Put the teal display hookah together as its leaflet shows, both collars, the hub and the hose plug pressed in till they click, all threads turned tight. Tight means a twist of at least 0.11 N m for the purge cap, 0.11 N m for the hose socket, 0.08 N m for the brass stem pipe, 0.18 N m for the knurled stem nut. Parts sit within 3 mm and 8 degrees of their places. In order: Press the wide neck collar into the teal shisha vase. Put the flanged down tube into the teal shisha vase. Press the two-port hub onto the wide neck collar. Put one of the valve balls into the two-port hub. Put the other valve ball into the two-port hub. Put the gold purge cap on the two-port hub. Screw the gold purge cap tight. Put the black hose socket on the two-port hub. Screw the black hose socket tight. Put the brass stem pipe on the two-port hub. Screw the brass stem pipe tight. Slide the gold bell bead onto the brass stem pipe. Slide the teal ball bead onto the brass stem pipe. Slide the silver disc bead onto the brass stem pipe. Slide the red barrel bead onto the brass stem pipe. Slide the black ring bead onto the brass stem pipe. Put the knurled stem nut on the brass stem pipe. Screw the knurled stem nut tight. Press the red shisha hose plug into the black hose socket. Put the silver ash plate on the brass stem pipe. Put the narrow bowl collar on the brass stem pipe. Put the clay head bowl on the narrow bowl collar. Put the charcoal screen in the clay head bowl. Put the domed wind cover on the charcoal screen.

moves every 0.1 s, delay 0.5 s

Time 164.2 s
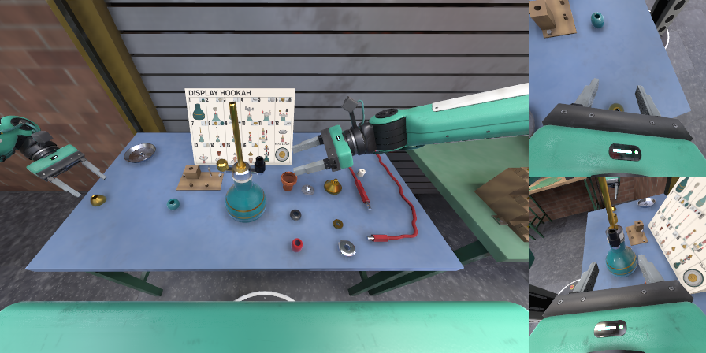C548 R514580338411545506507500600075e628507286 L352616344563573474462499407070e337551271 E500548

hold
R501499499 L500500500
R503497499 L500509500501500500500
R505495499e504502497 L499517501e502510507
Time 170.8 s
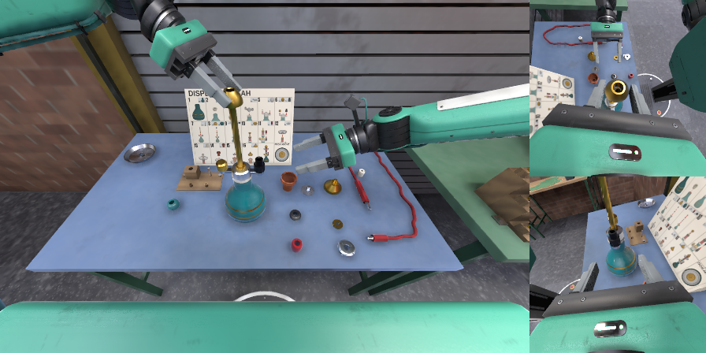C548 R515579338411545506507500600075e628508285 L479540340568571481473501404045e365512300 E500548

L499534499e497514505
L500535499e498514506
L500534500e499513506
L500534500e499514506
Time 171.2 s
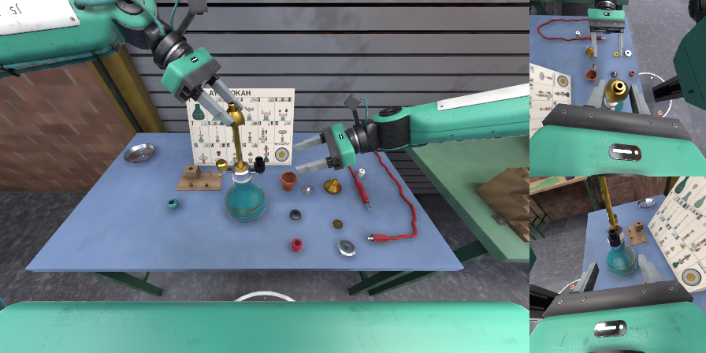C548 R515579338411545506507500600075e628508285 L479553340568571481473500404045e363517301 E500548

L500533500e499514506
L500531500e499513506
L500523500e500509505
L500513500
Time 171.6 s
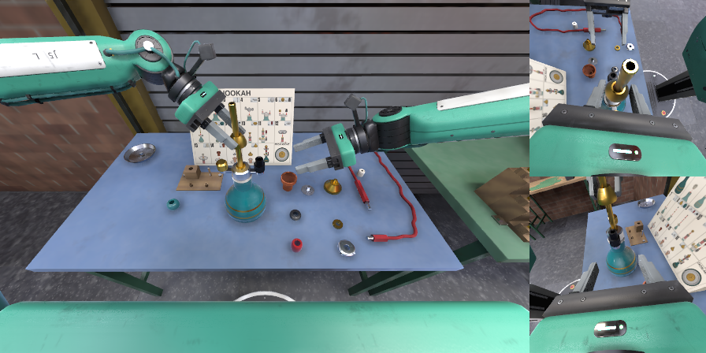C548 R515578338411545506507500600075e628508285 L479567340568571480472500404045e362522303 E500548

L500505500
hold
hold
L500499500500500500515
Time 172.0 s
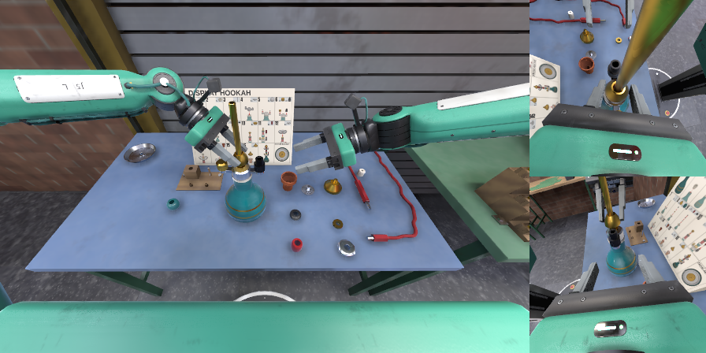C548 R515578338411545506507500600075e628508285 L479580340568571480472500404045e362527305 E500548

hold
hold
hold
L498497499
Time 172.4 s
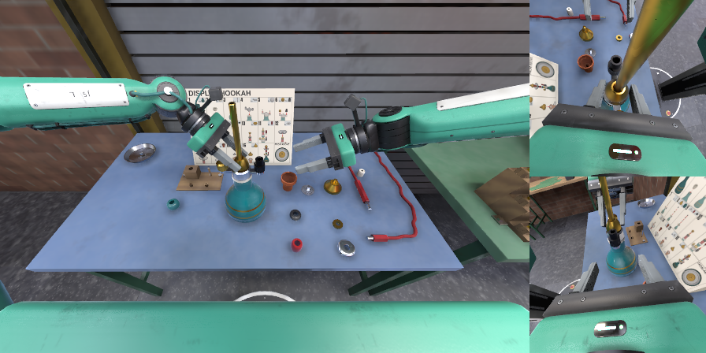C548 R515578338411545506507500600075e628508285 L479582340568571480472500404045e362528306 E500548

L490489502
L480482504501500500506
L469489503
L461502501e478511478
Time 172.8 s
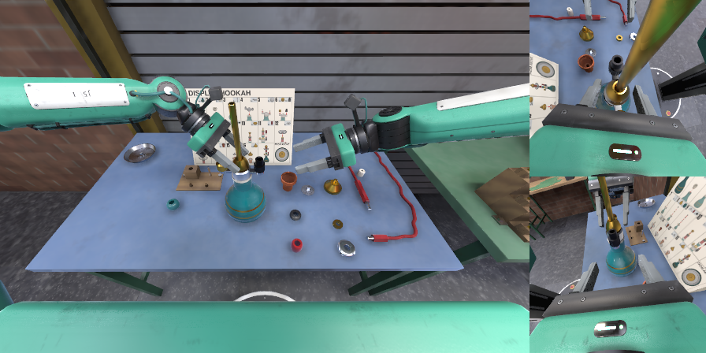C548 R515579338411545506507500600075e628508285 L479582340568571480472500404060e362528306 E500548

L457519499e477517477
L457530497e478521477
L457537496e479523477
L458537496e481522477
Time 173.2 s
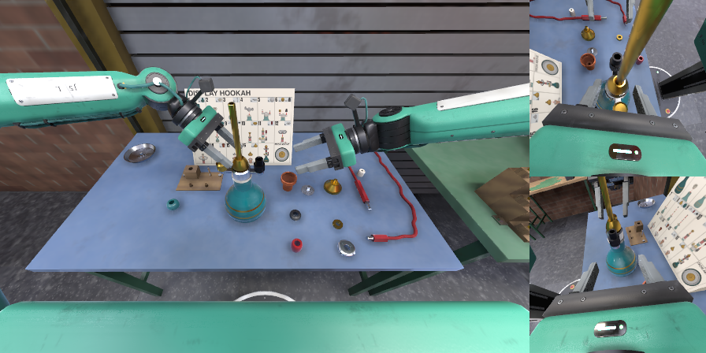C548 R515578338411545506507500600075e628508285 L471577341568571481472501404060e357529301 E500548

L457536496e484521478
L457537496e485519477
L458536496e487517478
L458536496e489516480
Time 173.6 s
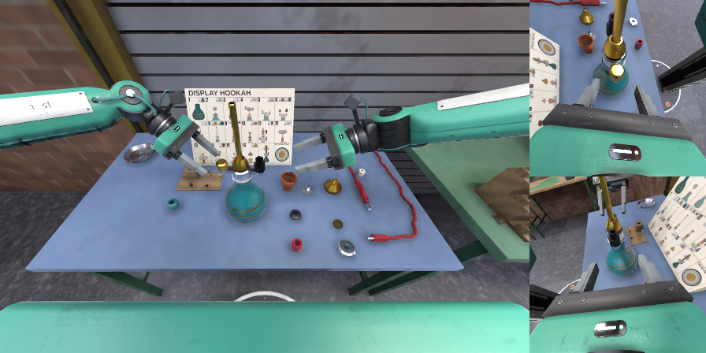C548 R515578338411545506507500600075e628508285 L453589341568571481473500404066e347537290 E500548

L459536496e492514484
L460535496
L469527497
L478518497
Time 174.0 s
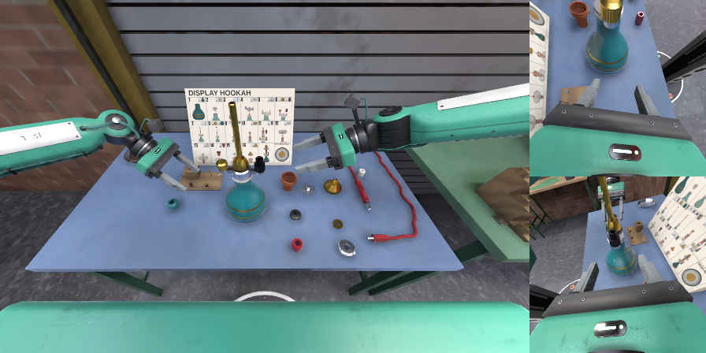C548 R515578338411545506507500600075e629508285 L435604340568571481472500404066e340545280 E500548

L489509498
hold
hold
hold
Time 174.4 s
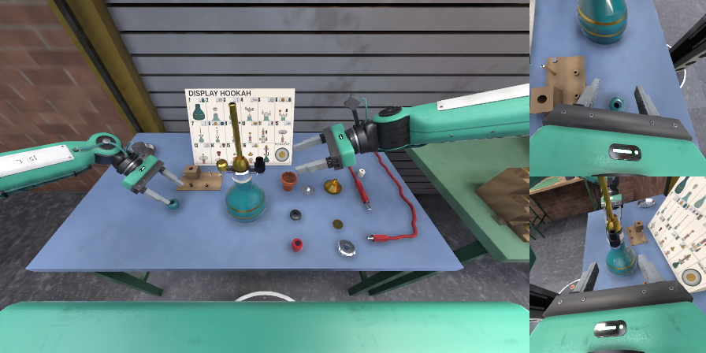C548 R515579338411545506507500600075e629508285 L419619339568571481472500404066e337551273 E500548

hold
hold
L501498499
hold
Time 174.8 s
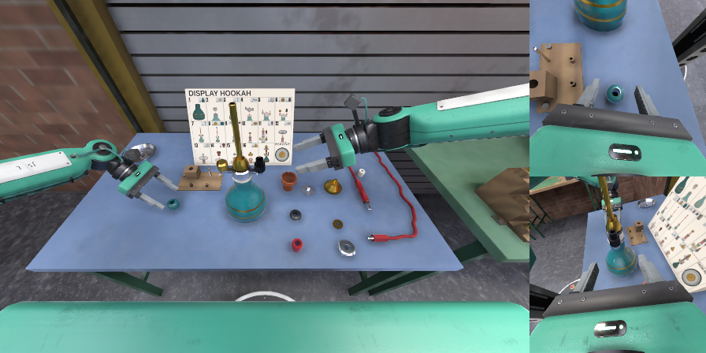C548 R515579338411545506507500600075e629508285 L416622338568571480472500404066e337552272 E500548

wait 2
L500510500
L500522500
L500526500
L500521500
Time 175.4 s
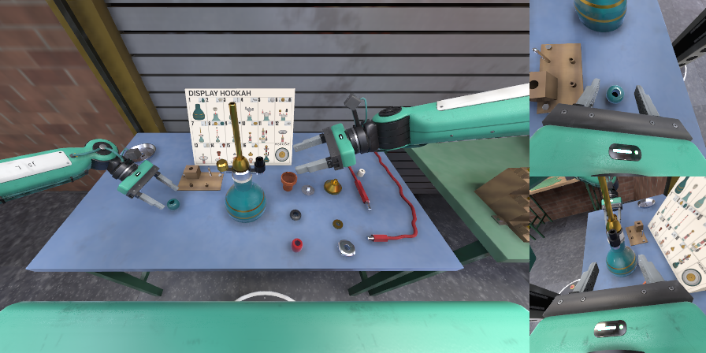C548 R515579338411545506507500600075e629508285 L416621338568571480472500404066e337552272 E500548

L500512499
hold
hold
L501498499500500500460
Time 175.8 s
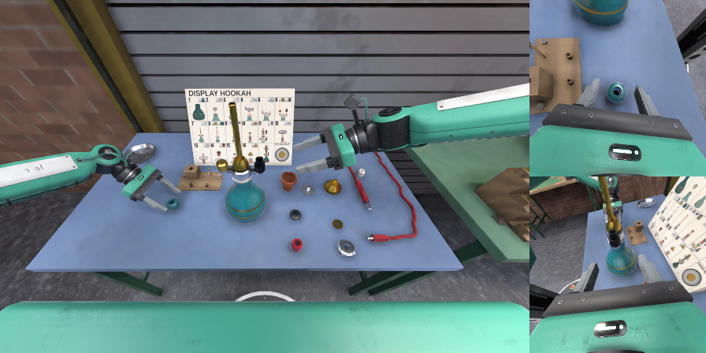C548 R515579338411545506507500600075e629508285 L416629339568571480472500404066e337554274 E500548

L501499500500500500460
L501499500500500500460
L500499499500500500460
L500497499500500500490
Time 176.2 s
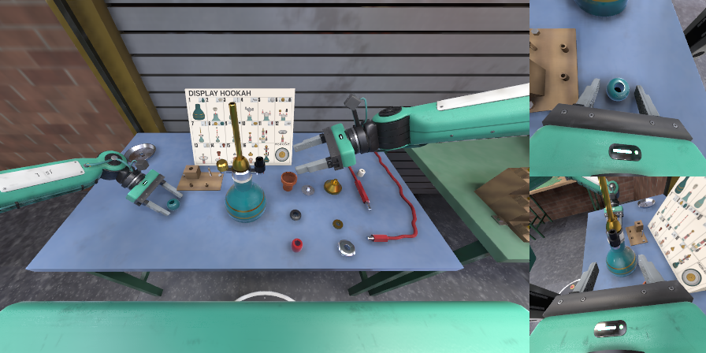C548 R515579338411545506507500600075e629508285 L416632338568571480472500404066e338555275 E500548

L502485499500500500490e500494499
L505470500500500500490e499491497
L514457500e500487498
L523451501
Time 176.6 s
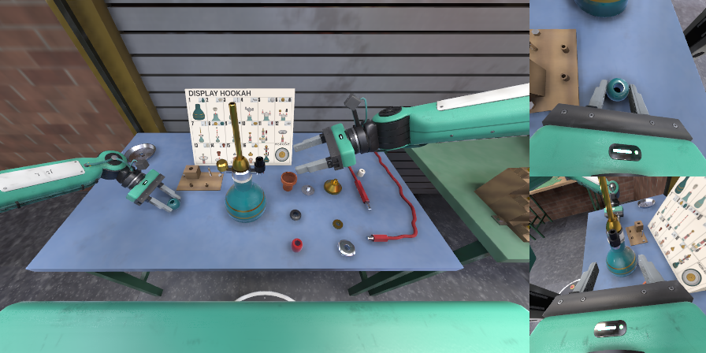C548 R515579338411545506507500600075e629508285 L416632339568571480472500404040e338555275 E500548

L528449502
L529449502
L529449502
L529449502e508481514
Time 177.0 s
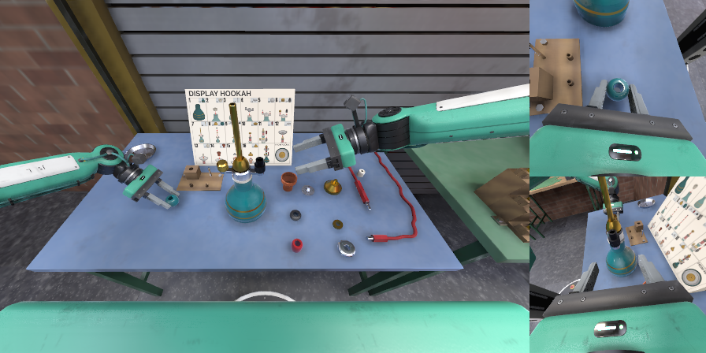C548 R515579338411545506507500600075e629508285 L419622339568571480472500404040e337551274 E500548

L529449501e509477514
L529449502
L529449502
L529450502
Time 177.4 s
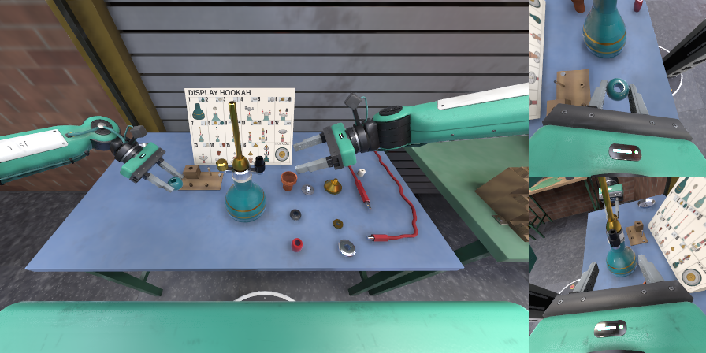C548 R515578338411545506507500600075e628508285 L430600340568571480472500404040e339545277 E500548

L529450501e515476517
L529449502e517474517
L529449502e519473517
L529449502e520474517
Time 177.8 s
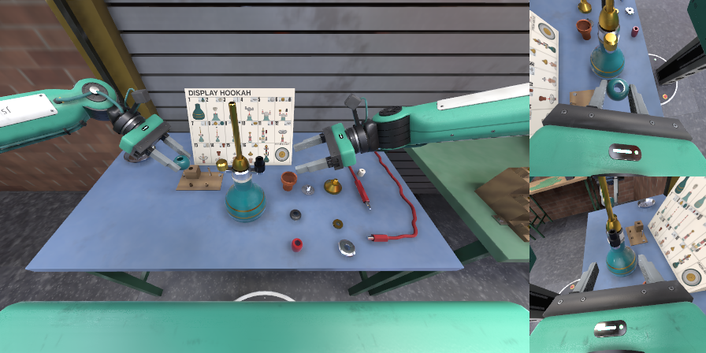C548 R515578338411545506507500600075e628508285 L442578341568571480472500404040e343536283 E500548

L528450501e521475516
L527452501e522475514
L522461501
L516472500
